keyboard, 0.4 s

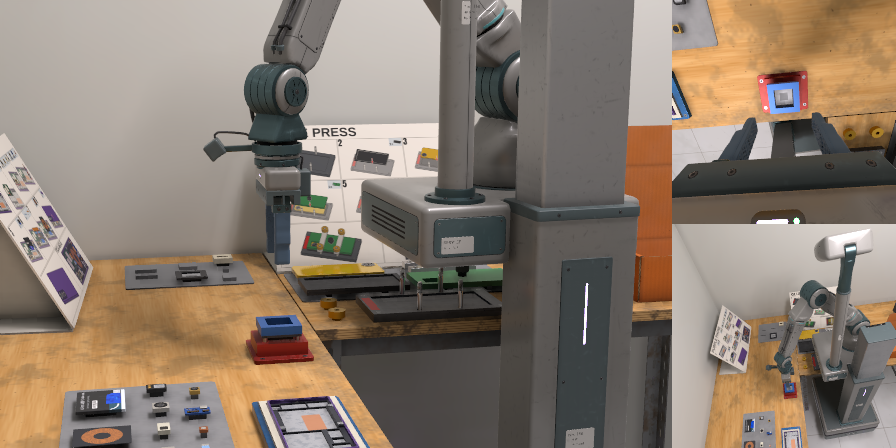R -81 310 1454, 0 100 1, -20 -1 98, 67. Base. Camera 460, 0 18 98, 100 0 0

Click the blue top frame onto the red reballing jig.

esc
